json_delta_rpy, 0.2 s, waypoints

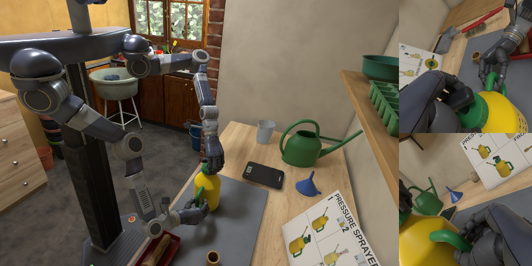R 498 32 125, -10 97 -21, 100 10 0, 18, tips 15 31 124, 21 64 125, 4 63 125, -13 64 121, -28 66 109. L 489 130 235, 1 -1 -100, -60 80 -1, 55, tips 16 -14 124, 21 -85 125, 3 -84 125, -12 -77 121, -28 -78 109. Base. Camera 735 -578 855, -33 79 -51, 91 42 5

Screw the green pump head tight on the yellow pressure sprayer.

{"right": {"position": {"x": 1.4, "y": -0.8, "z": -0.1}, "grip": 0.36, "thumb": {"thumb_x": -2.0, "thumb_y": -10.0, "thumb_z": -1.0}, "index": {"index_x": 0.0, "index_y": 14.0, "index_z": 0.0}, "middle": {"middle_x": 0.0, "middle_y": 14.0, "middle_z": 0.0}, "ring": {"ring_x": 0.0, "ring_y": 14.0, "ring_z": 0.0}, "little": {"little_x": 0.0, "little_y": 13.0, "little_z": 0.0}}, "left": {"position": {"x": -4.2, "y": -0.4, "z": -0.7}, "rotation": {"roll": 0.6, "pitch": 0.1, "yaw": -0.5}, "grip": 0.43, "thumb": {"thumb_x": -2.0, "thumb_y": -5.0, "thumb_z": 0.0}, "index": {"index_x": 0.0, "index_y": 4.0, "index_z": 0.0}, "middle": {"middle_x": 0.0, "middle_y": 2.0, "middle_z": 0.0}, "ring": {"ring_x": 0.0, "ring_y": 0.3, "ring_z": 0.0}, "little": {"little_x": 0.1, "little_y": 0.2, "little_z": 0.0}}, "base": {"forward": 0.1, "left": 0.0, "turn_left": 0.0}}
